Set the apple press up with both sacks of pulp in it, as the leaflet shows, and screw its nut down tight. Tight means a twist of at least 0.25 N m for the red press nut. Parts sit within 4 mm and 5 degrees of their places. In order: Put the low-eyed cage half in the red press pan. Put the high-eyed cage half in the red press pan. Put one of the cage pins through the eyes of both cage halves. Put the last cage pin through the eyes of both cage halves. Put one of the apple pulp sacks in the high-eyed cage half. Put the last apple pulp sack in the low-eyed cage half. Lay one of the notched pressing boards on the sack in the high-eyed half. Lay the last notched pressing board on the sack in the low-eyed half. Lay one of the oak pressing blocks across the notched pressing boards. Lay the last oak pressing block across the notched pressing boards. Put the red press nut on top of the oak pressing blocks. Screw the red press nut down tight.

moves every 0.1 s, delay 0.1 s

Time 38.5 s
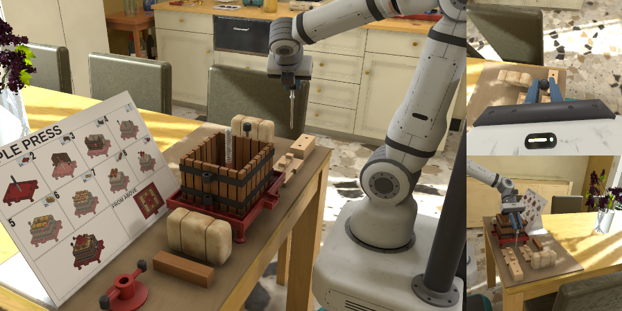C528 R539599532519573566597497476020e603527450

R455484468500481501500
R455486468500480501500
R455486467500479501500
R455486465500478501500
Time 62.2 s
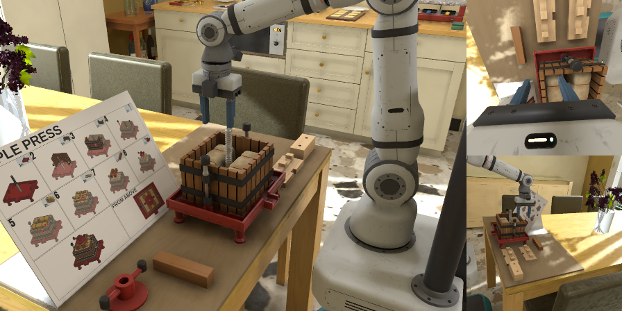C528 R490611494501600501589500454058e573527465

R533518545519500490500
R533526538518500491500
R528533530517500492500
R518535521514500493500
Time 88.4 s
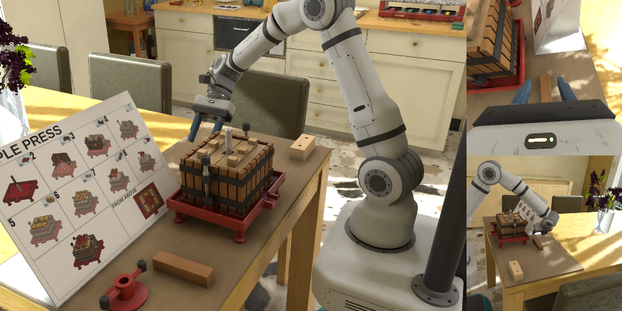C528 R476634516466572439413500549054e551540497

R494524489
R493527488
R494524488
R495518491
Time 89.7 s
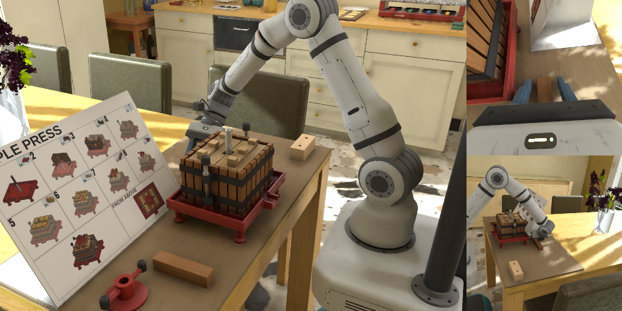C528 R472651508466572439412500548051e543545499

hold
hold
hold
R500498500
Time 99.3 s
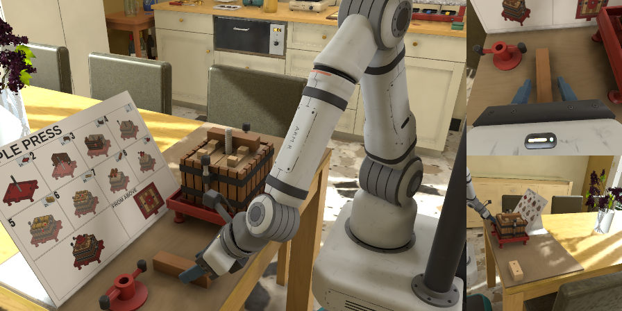C528 R478651411437572530543500590052e557535431

hold
hold
hold
R500498500
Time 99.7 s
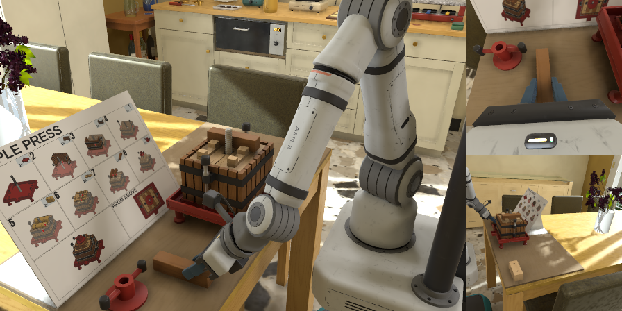C528 R478651411437572530543500590030e557535431

R500491500
R500481501
R501468503
R502458505500501501500
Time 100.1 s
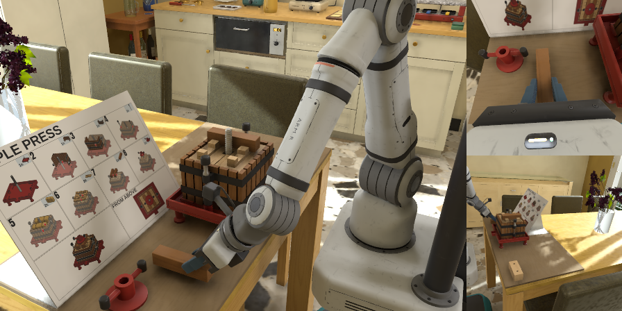C528 R478647411438572530543500590029e559533433

R503452508
R504450512
R506450518
R508453523
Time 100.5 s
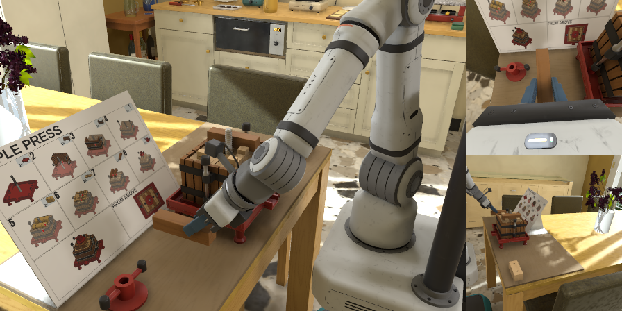C528 R480625415437572530544500590029e571528445

R510458528501501500500
R512462532
R514467537500501500500
R515471542500501500500
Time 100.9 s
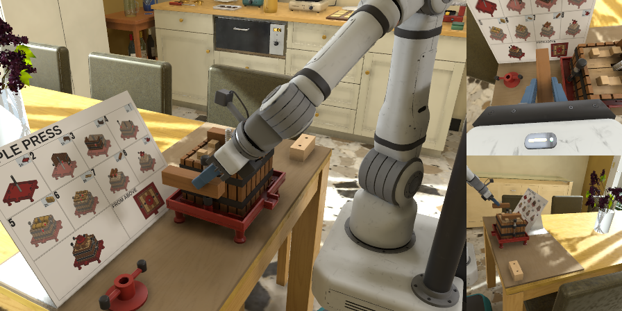C528 R484610426438572531544500590029e586525458

R516477545
R517482546501501500500
R517487546
R516492544
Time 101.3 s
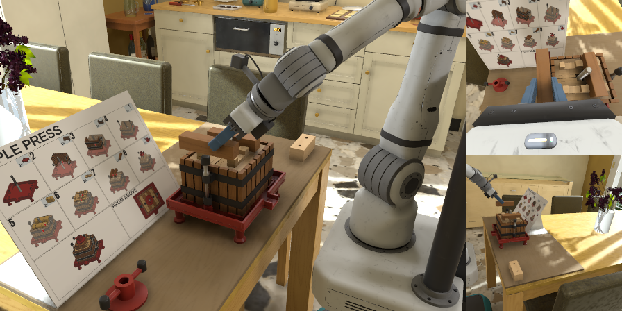C528 R492599447438572531545500589029e605527468

R513503536500501500500
R509513526
R505519515501501500500
R503519507
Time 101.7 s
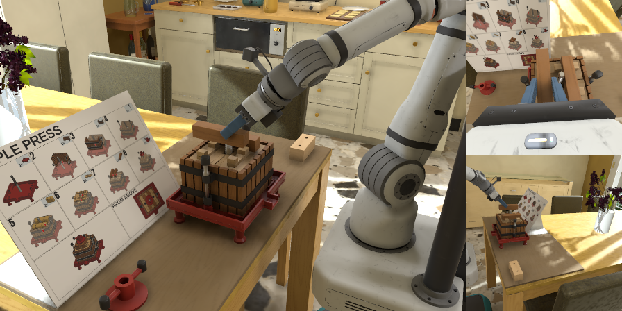C528 R497601461438572531545500589029e617530469

R501513502
hold
hold
hold
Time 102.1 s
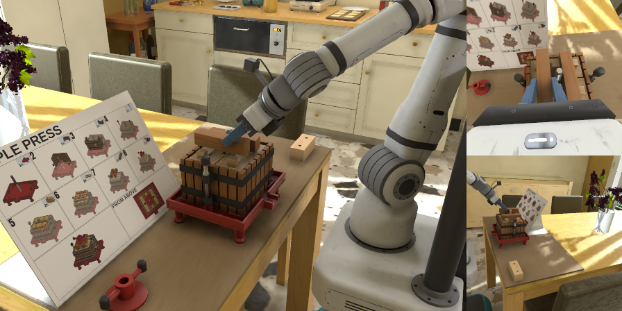C528 R497606462438572532546500589029e616530468

R500502503500499501500
R501504506
R501506505500499500500
R500508502
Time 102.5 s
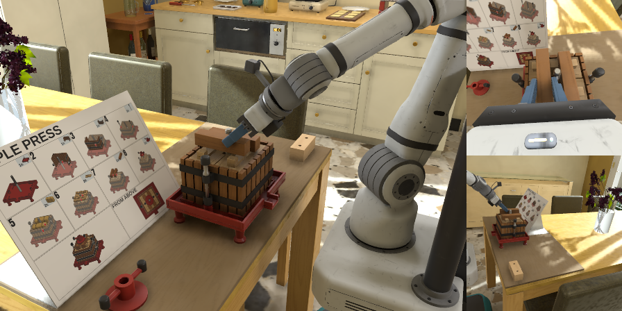C528 R497607463438572531545500589029e617530467

R500510500
R500509500
R500505500
hold
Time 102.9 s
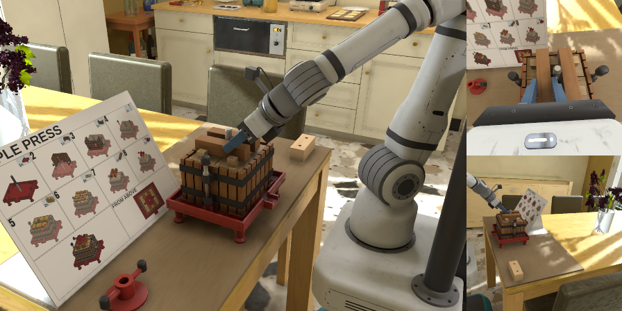C528 R497611463438572531544500590029e616530467

hold
R500501500500500500515
R500501500500500500507
hold
hold
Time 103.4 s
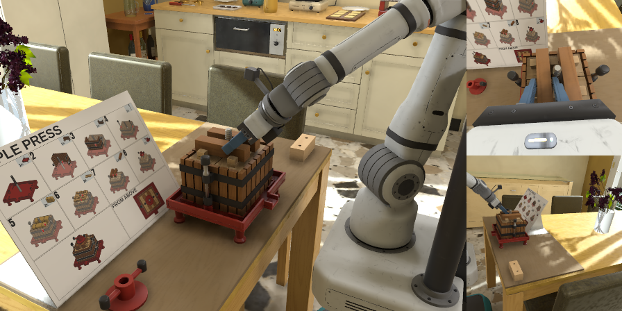C528 R497611463438572531545500590038e615530467

R500494500
R500485500
R498475498499503499500
R495468494498508497500
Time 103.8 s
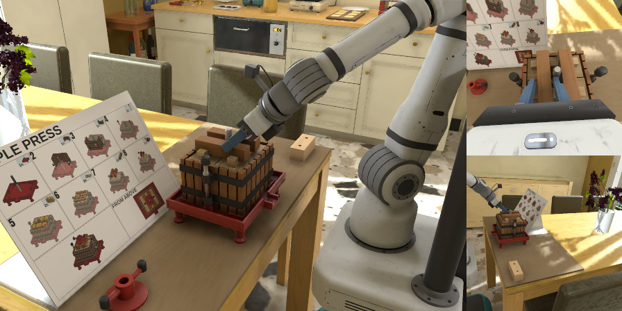C528 R497609463438572531544500590036e617530467

R488472486497512495500
R481485477496516493500
R475501470494519492500
R471514466493522492500
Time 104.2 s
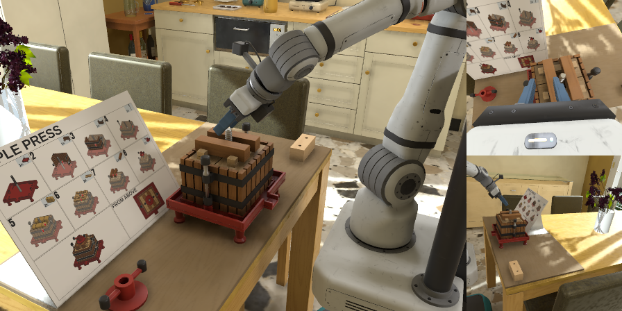C528 R493598458449577537559500581036e607528466

R470521465492524492523
R470523465491525493500
R470522467489525494500
R470521467488525494500
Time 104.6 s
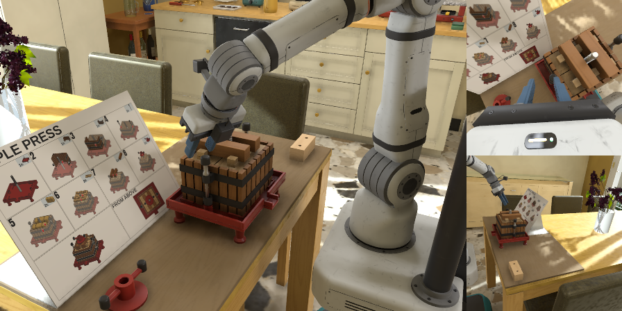C528 R480605443472587542583500556043e577526455

R470520466488525495500
R470520466488525497500
R470520466488525498500
R470521466488525499500
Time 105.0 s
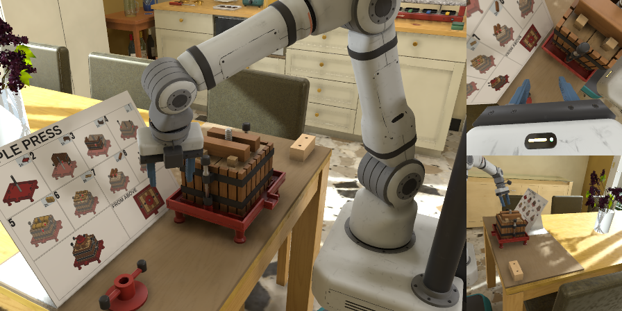C528 R469613430491594534597500526059e553533445

R472521464487524500500
R475521464487524502500
R479522464488524503500
R483523463488524503500
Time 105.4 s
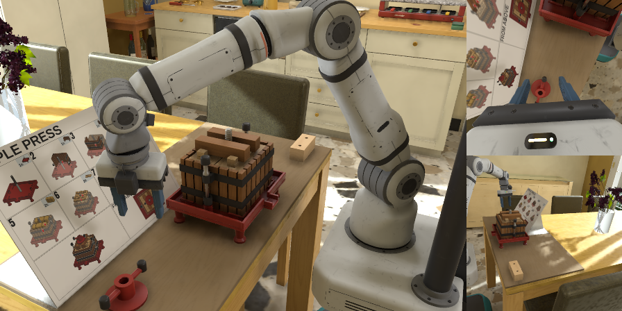C528 R455623413503599516599500484059e537542438

R487521468490520504500
R491518476493514504500
R495512485496508502500
R498505494498503501500
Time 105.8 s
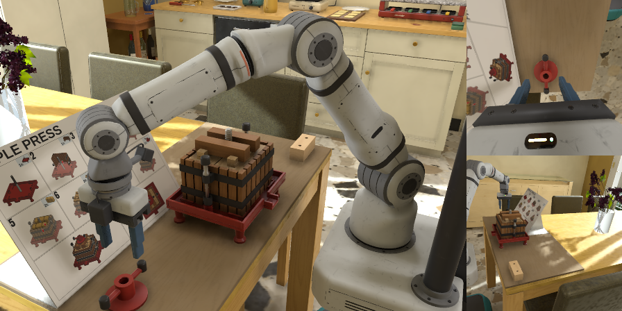C528 R449632400501600502590500456059e530547434

R499501499
hold
hold
R501509500
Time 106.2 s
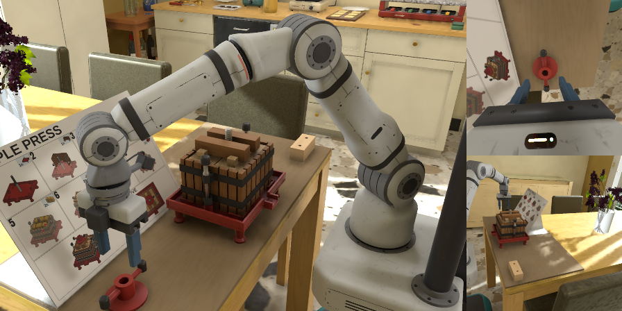C528 R449633398500600500589500454059e530548434

R502518501
R502528501
R501530501
R501528500
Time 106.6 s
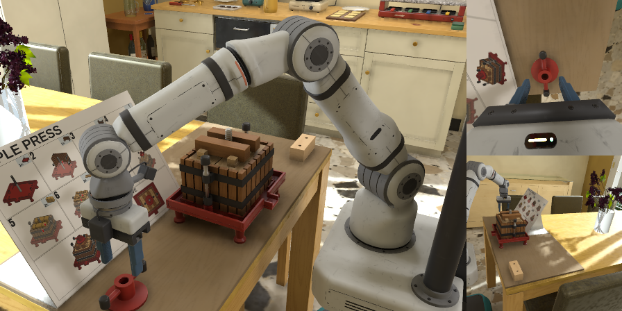C528 R449640399500600500589500454059e529549433

R500522500
R500516500
R500512500
hold
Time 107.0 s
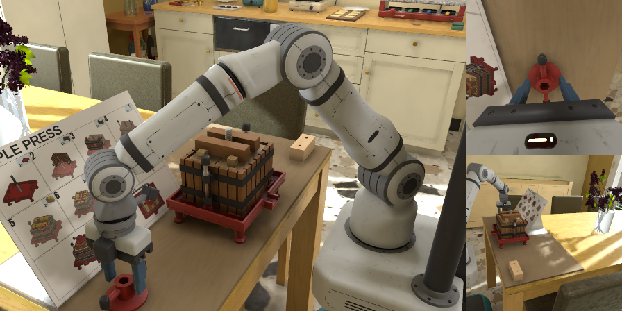C528 R449650399500600500589500454059e526552432

R500502500
hold
hold
R501500500500500500464
hold
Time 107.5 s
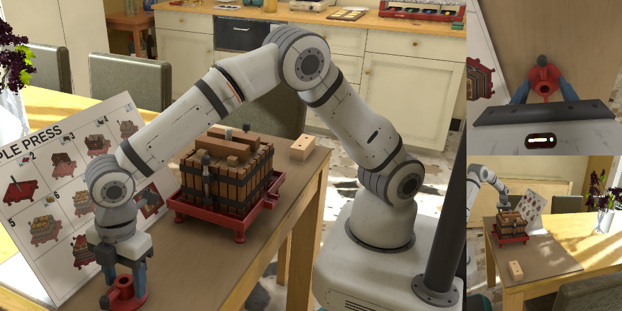C528 R449652399500600500589500454059e525552432

hold
hold
hold
hold
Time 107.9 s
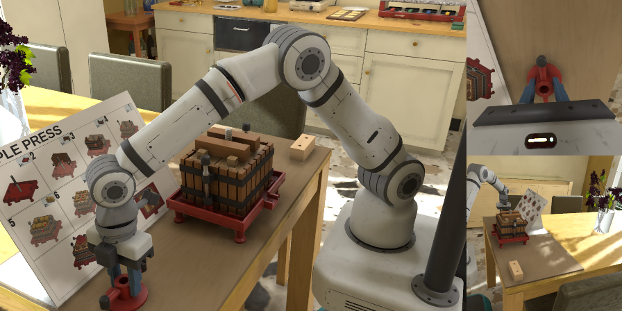C528 R449652399500600500589500454033e525552432

R500494500
R500486501
R501472503
R504458508500501500500
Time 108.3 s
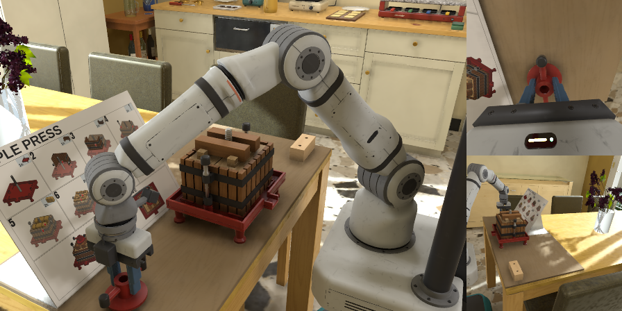C528 R449650399500600500589500454033e526551432

R507451514500503500500
R511451521500505500500
R514456528500507500500
R515459534500508500500
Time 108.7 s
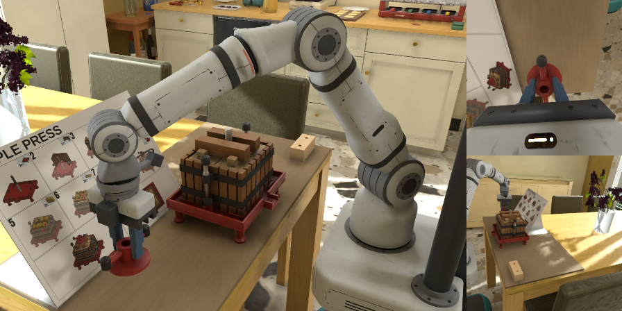C528 R451634403500600500587500451033e534544438

R517464539500509500500
R518468542500510500500
R519470543500510500500
R521471543500510500500
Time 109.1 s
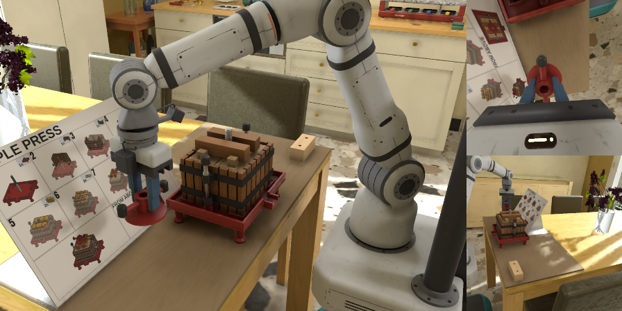C528 R459617420500600500579500439033e546536447

R523472542500510500500
R525473542500509500500
R527474541501509500500
R530475540501508500500
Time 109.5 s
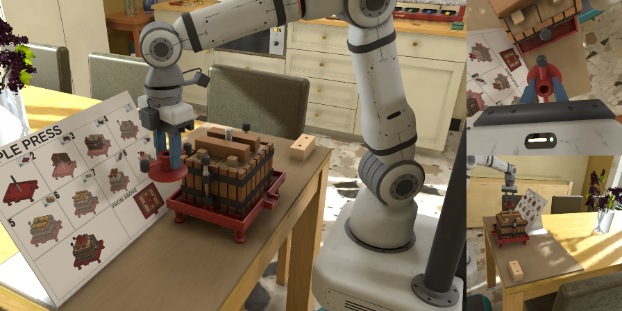C528 R469605438500600499570500428033e559530454

R531476539500507500500
R532477539500507499500
R533478538500507499500
R533480537501506500500
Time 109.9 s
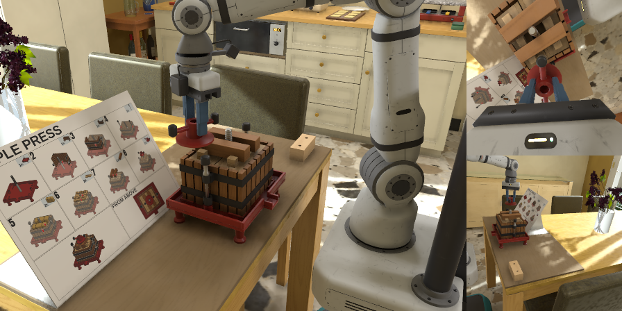C528 R482595455500600499561500421033e574526459

R530487533501505500500
R524499526
R515510518500502500500
R508517510500502500500
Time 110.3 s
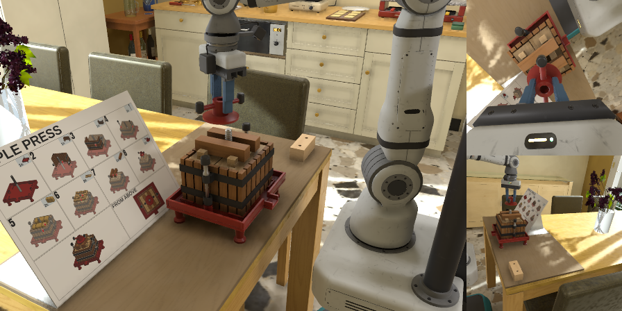C528 R493590468500600500556500417033e587525459

R503515504
hold
hold
hold
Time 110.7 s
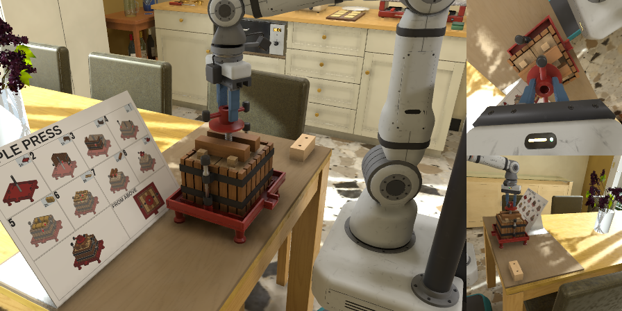C528 R496597471500600500554500416033e588525459

hold
R502501500
R504503500499500501500
R504505500
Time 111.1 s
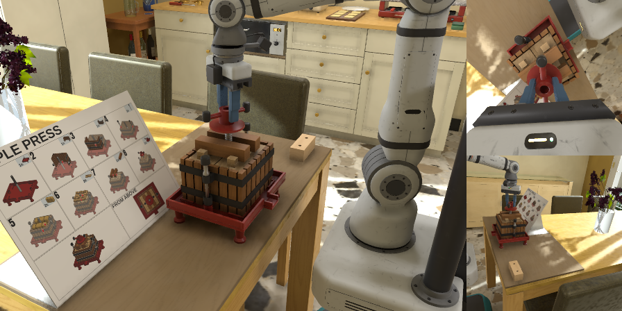C528 R497597471500600500554500416033e588525459

R502506500
R500505500
hold
hold
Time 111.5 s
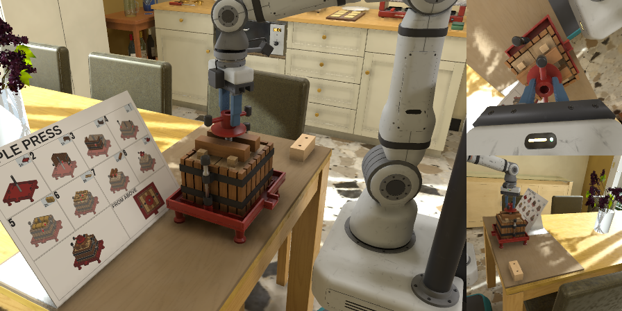C528 R498599471499600499554499416033e589525459

R500498500
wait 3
R500500500500500500514
R500500500500500500509
hold
hold
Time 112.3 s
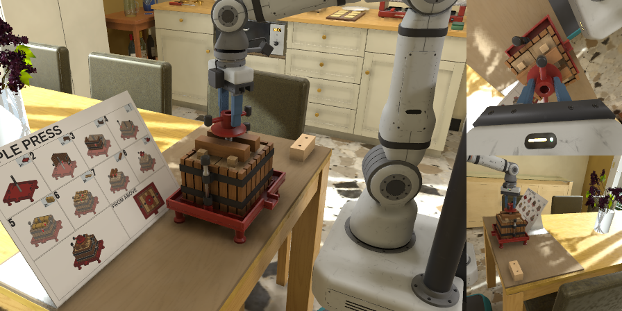C528 R497599471499600499554499416042e589525459

R501498500
R501495500501500499500
R500489500
R500482500
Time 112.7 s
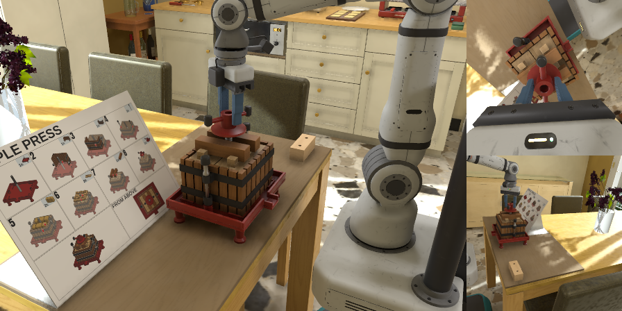C528 R498598471500600500554500416042e589525459

R502480499
R505485494
R510492488500500500460
R518497483500500500460
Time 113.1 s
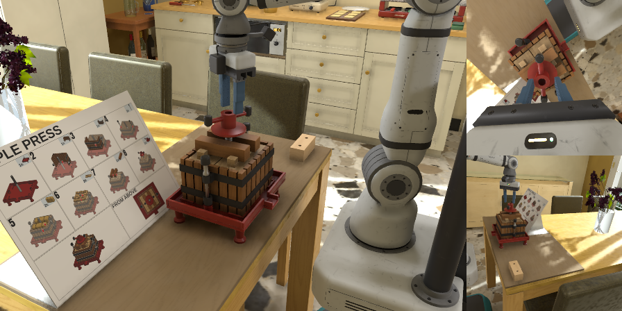C528 R499591470500600500554500416042e590525459

R521501480500500500460
R516506480
R505511482500500500467
R490515486
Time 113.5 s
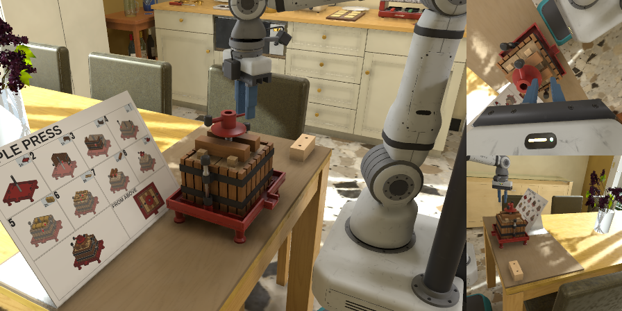C528 R506592461500600500554500416020e598526459

R477514491
R467509498
R465504507
R466501516
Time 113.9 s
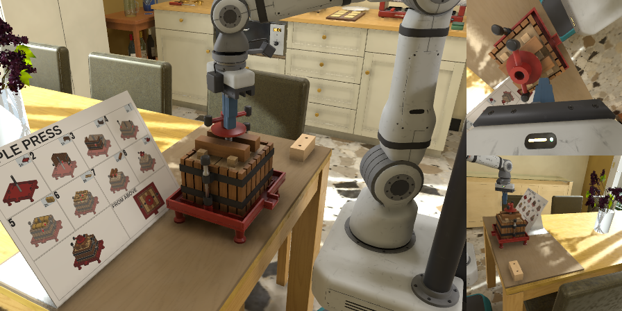C528 R498597459500600500554500416000e590525459

R472501527
R483501540
R498501548
R520500544
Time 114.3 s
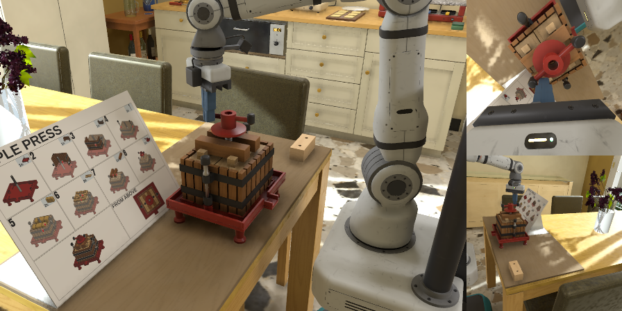C528 R486598472500600500554500416000e578526460

R537500531
R548500509
R547500487
R536500467501500499500
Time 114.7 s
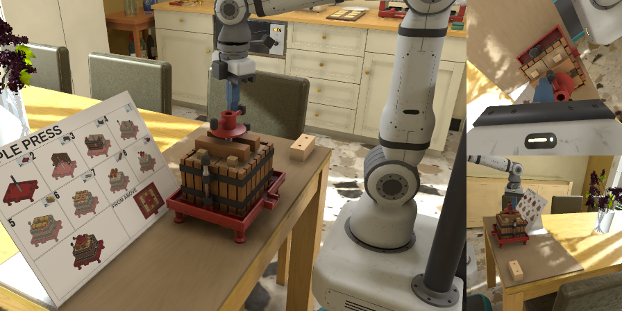C528 R499598482499600499554500416000e589525459

R516501455
R492501452
R471501461
R457501478
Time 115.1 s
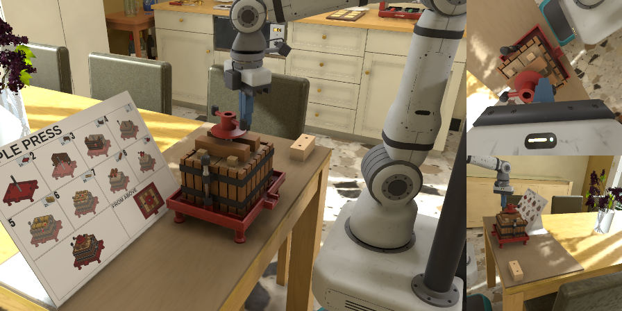C528 R506598466499600501554501416000e598526459

R451501500
R457502524
R473501539
R495501548
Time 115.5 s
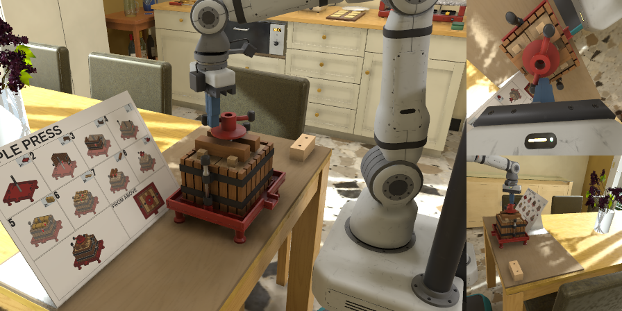C528 R487599467501600500554500416000e580526460

R518500546
R537500532
R546501511
R548500487
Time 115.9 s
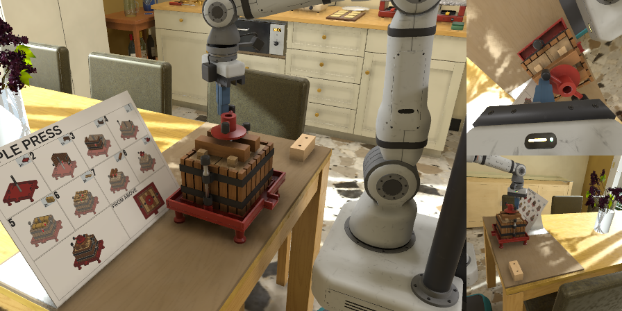C528 R496599482500600499554499416000e583526461

R536500469
R516501455
R494501452
R472501461
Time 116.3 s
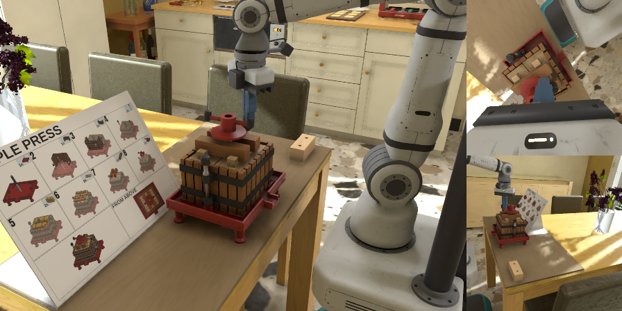C528 R507599468499600501554501416000e599526458

R458501477
R451501500
R456501522
R472501540
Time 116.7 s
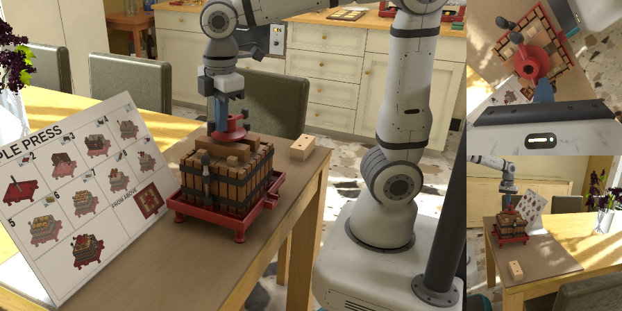C528 R491600463501600501554500416000e584525459

R492501547
R518501546
R535500534
R547501512
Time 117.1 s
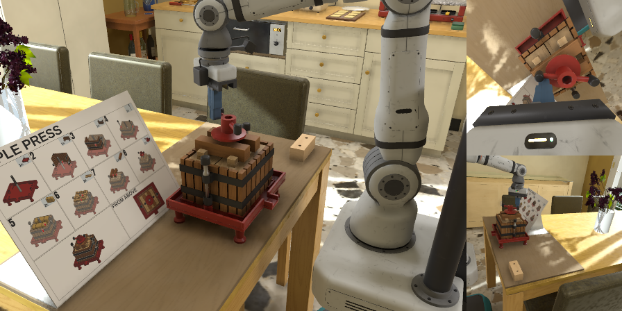C528 R489600479500600500554499416000e579526461

R548500489
R538500469
R518500456
R494501451
